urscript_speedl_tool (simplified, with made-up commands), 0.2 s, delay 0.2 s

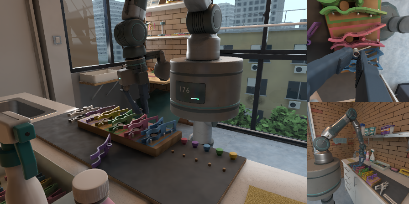R -40 224 659, 11 99 5, 87 -12 48, 13. Base. Camera 347, -1 28 96, 100 3 0

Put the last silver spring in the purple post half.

speedl(in_tool([0.218, -0.070, -0.017, -0.02, -0.01, 0.05]), a=5)
rq_move(230)
set_base([0.000, 0.000, 0.00])
